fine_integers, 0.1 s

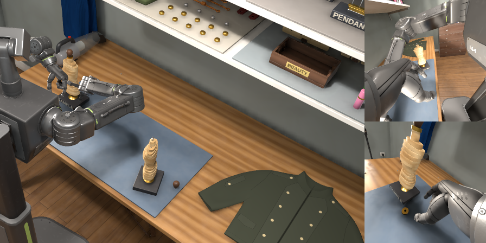R 509 82 172, -9 32 -94, 96 26 0, 28, tips 12 12 104, 13 67 105, 5 37 62, -8 34 56, -18 33 50. L 292 36 369, -47 -14 -87, -27 96 -1, 25, tips 13 -14 104, 13 -65 105, 5 -37 62, -8 -34 55, -18 -33 50. Base. Camera -732 -947 1596, 67 27 -70, 47 -87 11
50936,8177,17174,-17314,-22679,-2970,2777,1245,1151,10426,1258,6702,10539,498,3674,6223,-803,3392,5576,-1806,3280,4961,29170,3577,36855,3507,-26113,1076,2462,1316,-1361,10408,1291,-6508,10515,528,-3659,6231,-804,-3411,5501,-1751,-3257,4966,0,0,0

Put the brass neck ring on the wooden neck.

50934,7945,17198,-17300,-22660,-3006,2776,1255,1187,10425,1256,6748,10539,497,3674,6231,-803,3394,5588,-1784,3295,4943,29145,3310,36869,3511,-26118,1047,2441,1323,-1343,10408,1295,-6496,10515,529,-3659,6241,-804,-3396,5465,-1817,-3261,4904,-285,2618,-1
